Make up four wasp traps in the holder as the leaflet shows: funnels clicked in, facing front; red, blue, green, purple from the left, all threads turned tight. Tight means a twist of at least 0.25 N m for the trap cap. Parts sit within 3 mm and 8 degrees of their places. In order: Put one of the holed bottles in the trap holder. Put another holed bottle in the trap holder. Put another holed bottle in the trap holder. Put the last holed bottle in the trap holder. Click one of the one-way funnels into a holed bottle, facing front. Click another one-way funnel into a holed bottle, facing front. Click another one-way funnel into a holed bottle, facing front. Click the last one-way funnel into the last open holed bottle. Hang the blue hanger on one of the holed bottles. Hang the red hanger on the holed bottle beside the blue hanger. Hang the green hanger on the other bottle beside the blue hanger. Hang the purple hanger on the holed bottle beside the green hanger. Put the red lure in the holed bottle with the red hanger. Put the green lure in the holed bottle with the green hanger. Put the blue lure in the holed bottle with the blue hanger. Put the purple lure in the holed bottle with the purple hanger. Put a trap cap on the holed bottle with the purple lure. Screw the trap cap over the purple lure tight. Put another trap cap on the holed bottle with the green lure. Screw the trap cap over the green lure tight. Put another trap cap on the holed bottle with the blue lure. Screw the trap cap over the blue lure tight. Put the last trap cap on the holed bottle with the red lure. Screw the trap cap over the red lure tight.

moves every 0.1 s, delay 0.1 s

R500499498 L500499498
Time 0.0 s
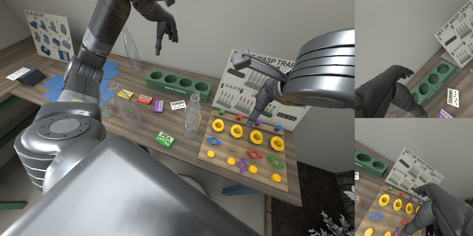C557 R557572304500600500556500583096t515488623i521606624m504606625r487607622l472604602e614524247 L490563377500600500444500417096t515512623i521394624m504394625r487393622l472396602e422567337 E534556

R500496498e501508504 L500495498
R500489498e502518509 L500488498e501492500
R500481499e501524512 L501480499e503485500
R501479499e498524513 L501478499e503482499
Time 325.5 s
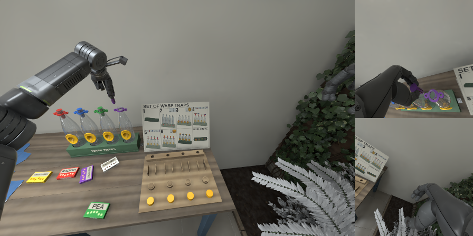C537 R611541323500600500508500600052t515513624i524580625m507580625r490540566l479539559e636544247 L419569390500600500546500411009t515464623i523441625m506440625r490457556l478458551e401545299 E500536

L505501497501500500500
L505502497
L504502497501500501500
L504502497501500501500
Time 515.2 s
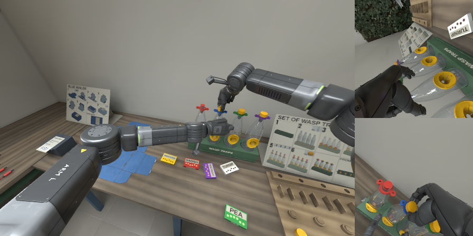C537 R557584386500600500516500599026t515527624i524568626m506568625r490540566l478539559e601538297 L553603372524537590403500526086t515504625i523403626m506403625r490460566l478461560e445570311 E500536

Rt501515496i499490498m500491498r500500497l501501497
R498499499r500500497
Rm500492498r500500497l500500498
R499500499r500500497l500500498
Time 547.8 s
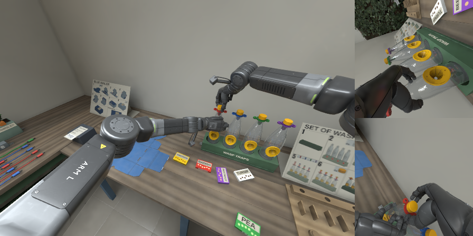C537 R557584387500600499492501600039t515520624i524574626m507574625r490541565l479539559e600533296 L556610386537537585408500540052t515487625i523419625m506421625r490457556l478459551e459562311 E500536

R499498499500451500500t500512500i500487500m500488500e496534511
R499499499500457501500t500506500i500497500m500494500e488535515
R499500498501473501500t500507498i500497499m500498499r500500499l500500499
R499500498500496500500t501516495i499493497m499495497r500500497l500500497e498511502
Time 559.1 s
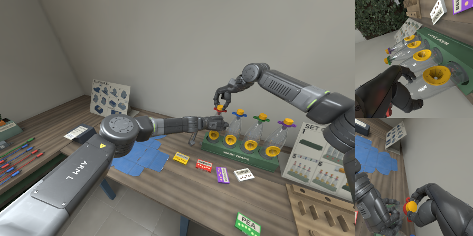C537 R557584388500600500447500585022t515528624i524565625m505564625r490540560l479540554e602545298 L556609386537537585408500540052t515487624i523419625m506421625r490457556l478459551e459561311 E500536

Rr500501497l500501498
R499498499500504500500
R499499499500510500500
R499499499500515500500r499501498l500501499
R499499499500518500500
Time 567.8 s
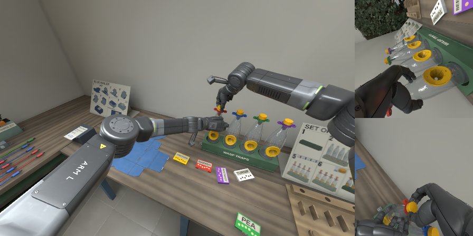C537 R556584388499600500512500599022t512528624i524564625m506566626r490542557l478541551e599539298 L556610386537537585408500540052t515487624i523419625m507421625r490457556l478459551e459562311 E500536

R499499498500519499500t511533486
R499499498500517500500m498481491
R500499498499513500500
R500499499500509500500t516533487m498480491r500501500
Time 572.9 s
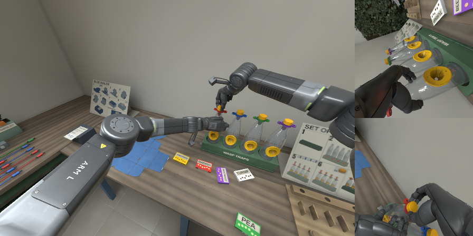C537 R556584387500600500505500600022t512529624i524565625m505567625r490541557l478541552e601539297 L556610386538538585409500541053t515488624i523419625m506421625r490457556l478459551e459561311 E500536

R499498499500519499500t508530488i497486495m500484493r500502499e487492506
R499498499500519499500t510533486i497485495m500482492
R499498499500516499500t512533486
R499498499500512500500
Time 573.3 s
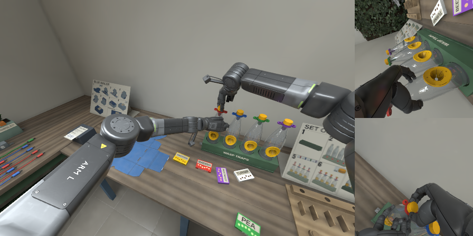C537 R556584387500600500529500596021t508529623i524563625m507567625r490543556l478542551e597537299 L557610385538538584409500541055t514488624i524418625m506420625r490457556l478459551e460561311 E500536

R499498498500509500500t515533486
R500498498500507500500
R499497498499507500500t517533486
R499499499500500500500t518533486m497481491 L499499498500500500500
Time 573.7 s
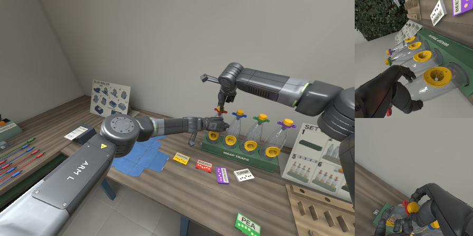C537 R556585387500600501541499591020t506530623i524562625m508568625r490543556l478542551e594537301 L557610385539538584409500542056t514489624i524418625m506419625r490457556l478459551e460561311 E500536

Rt519534485m497480491 Lt507466492i498517498
L499498499
Rt520534485m500481492
hold
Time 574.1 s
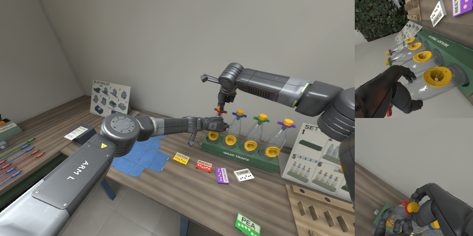C537 R556585387500600501540499591020t507530623i524562625m505567625r490543556l478542551e595537300 L557610385540538584410500543053t514488624i523419625m506421625r490457556l478459551e460561311 E500536

hold
R499498498500498500500
R499498498500492500500t520534484i497485494m498481491
R499498498500488500500
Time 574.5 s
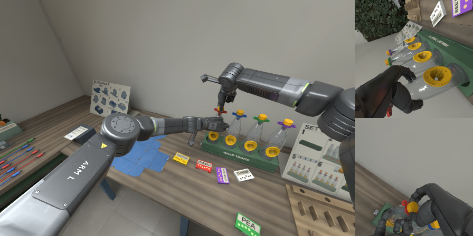C537 R556585387500600501539500592021t509529624i524563625m507567625r490543556l478542551e595537300 L557610385540538584410500543052t515487624i523419625m506421625r490457556l478459551e460560311 E500536

R499498499500486500500
R499498499500486500500
R499498499501486500500t515532486m500483493
R498498499501489500500t507516495i498492497m500492497
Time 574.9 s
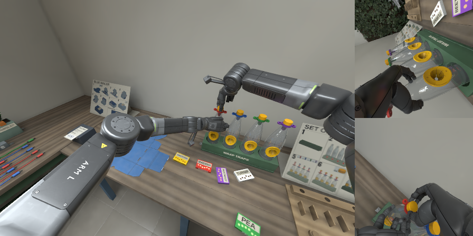C537 R556585387500600500522500598021t515529624i525564625m505566625r490543556l478542551e598539299 L557610385539538584410500543054t515489624i523419625m506421625r490457556l478459551e460560311 E500536

R499498499500493500500t497500500i500499500m500501500 Lt505468493i499515498m499514497
R499498499500497500500t496499500i500501500m500502500 Lt502484499i499507500m500507499
R499498499500498500500t498499500m500502500 Lt499500500i500501500m500501500
R498498499500498500500t499499500i500502500m500502500 Lt500501500i500499500m500500499
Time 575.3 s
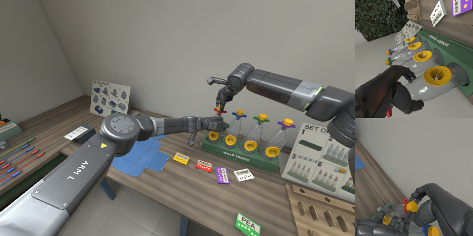C537 R557584387500600501510499599025t514527624i525566625m505568625r490543556l478542551e600540298 L557610385539538584409500542056t516490624i523418625m506420625r490457556l478459551e460561311 E500536

R499498499500498500500t500498499i500503500m500503500 Li500499500m500499500
R499498499500498500500t500490499i499508500m500509500r500499502l500500502 Lt501500500i500498500m500498500
Rt501488500i499510500m501511500r500498506l500499504 Lt501501500i500497500m500497500e498505499
Rt501491500i499508500m501507500r500498504 L498499498t500507500i500491500m500491500r500501502l500501503
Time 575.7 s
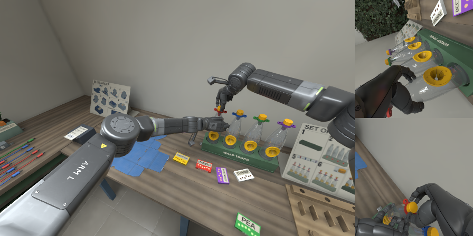C537 R556584387500600501507499600033t514523624i525570625m505572625r490543556l478542551e601540298 L557610385539538584409500542061t515493624i523416625m506418625r490457556l478459551e460561311 E500536

Rt501497501m501501500r500497504l501498505 L498499498t500508500i500491500r500502506
Rr500498504 L497495494t500504500m500493500r500501504l501503504
L494492489500498500500t500505500i500493500m500492500r500501503l501501504
Rl500500502 L491489484i500495500r500502503l500500503
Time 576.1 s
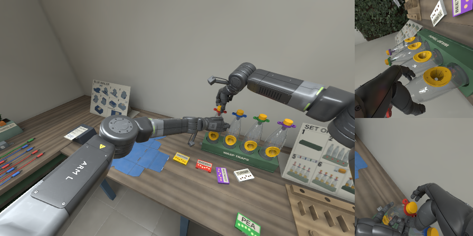C537 R556584387499600500507500600048t515515624i524578625m506578625r490539562l479540557e601540298 L556610385539538584409500542077t515500624i523407625m506409625r490459560l478460554e458562311 E500536

R498499498r500500502 L490488482501497500500i500498500r500502503l500500503
L490488480i500501500r500501503
Rr500501501 L490488479
Rr500501501 L491488481l501500501
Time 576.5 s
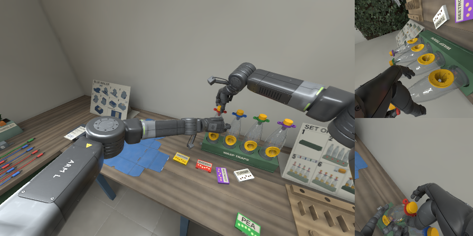C537 R556584387500600501507499600048t515515625i524578625m506578625r490539565l478540559e601540298 L553606379536537586408500539086t515504624i523403626m506403625r490461564l478461558e448564312 E500536

L493490485r500499501
L495494490r500499501
Lr500499501
hold
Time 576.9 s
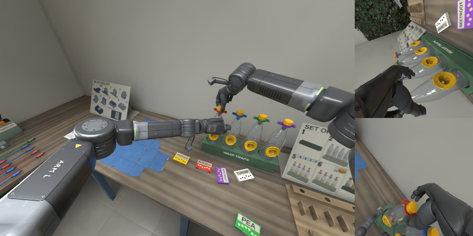C537 R556584387500600501507500600048t515515625i524578625m506578625r490540566l478540559e601540298 L551603373536537586408500539086t515504624i523403626m506403625r490460565l479461559e442565312 E500536

hold
hold
R500498498500500499500t500504500i500496500m500497500
Ri499499500m500499500
Rt501509499i499496500m500497500r500500498l501500499
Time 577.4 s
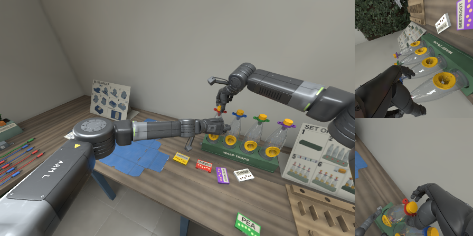C537 R557584387500600500507500600044t515517625i524576625m506577625r490540566l478540559e601540298 L551603373536537586408500539086t515504624i523403626m506403625r490460566l479461559e442565312 E500536

Rt500501500i500499500m500500501r499500500l501499501
Rt500505499i500497500m500497500r500500499l500499500 L499498499
Rt500501500m500498500r500500501l500500501
R499499499t500507500i500493500m500493500
Rt500509500i500488500m500488500
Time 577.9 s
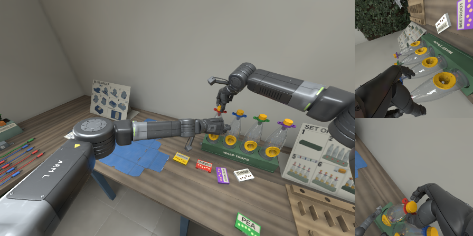C537 R557584387500600500507500600036t515523624i523573625m506574625r490540565l479539559e601540298 L551603373536537586408500539086t515504624i523403626m506403625r490460566l479461559e442564312 E500536

Rt500504500i500494500m500494500
Rt500506499i500497499m500498499r500500499l500500499
Rt501514496i499496498m500497498r500500497l500500497
Rt502517495i499494498m500495497l501500497
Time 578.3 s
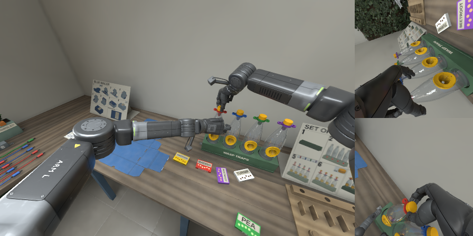C537 R557584387500600500507500600025t515527625i524567626m506567626r490540566l479539560e601540298 L551603373536537586408500539086t515504624i523403626m506403625r490460566l479461559e442564312 E500536

Ri499493498m500494497r500500497
Rt502516495i499490497m500491497r500500497l501501498
Rt501515496l500500498
R499499499r500500497l500500498
